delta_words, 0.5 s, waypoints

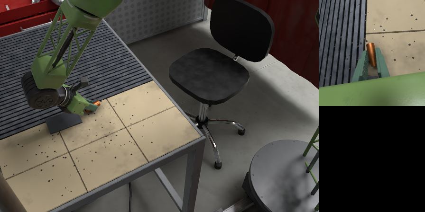R -233 828 782, 47 76 44, 68 0 -73, 20. Camera 836, 0 73 69, 100 0 0

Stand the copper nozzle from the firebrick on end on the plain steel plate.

R left 2 up 15 near 1 tipnear 1 tipleft 1 close 20
